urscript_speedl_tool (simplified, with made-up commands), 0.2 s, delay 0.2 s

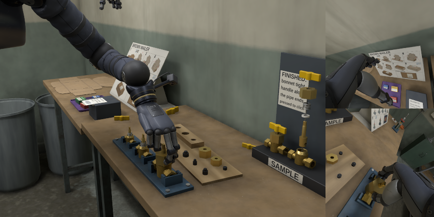R -7 378 811, 1 100 1, 52 0 -86, 36, tips 15 21 124, 24 72 126, 6 72 125, -10 40 59, -21 40 54. L -215 21 1492, 0 100 0, -48 0 -88, 96, tips 15 12 123, 21 -106 124, 4 -106 125, -13 -107 122, -28 -104 102. Base. Camera 448, -1 30 95, 100 3 0

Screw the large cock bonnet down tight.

right: speedl(in_tool([0.003, 0.000, -0.005, 0.02, 0.00, 0.41]), a=5)
right: rq_move(198)
right: set_thumb([0.000, 0.000, 0.000])
right: set_index([0.000, 0.000, 0.000])
right: set_middle([0.000, 0.000, 0.000])
right: set_ring([-0.002, 0.004, -0.007])
right: set_little([-0.001, 0.004, -0.009])
left: speedl(in_tool([0.000, 0.000, 0.000, 0.00, 0.00, 0.00]), a=5)
left: rq_move(0)
left: set_thumb([0.000, 0.000, 0.000])
left: set_index([0.000, 0.000, 0.000])
left: set_middle([0.000, 0.000, 0.000])
left: set_ring([0.000, 0.000, 0.000])
left: set_little([0.000, 0.000, 0.000])
set_base([0.000, 0.000, 0.00])
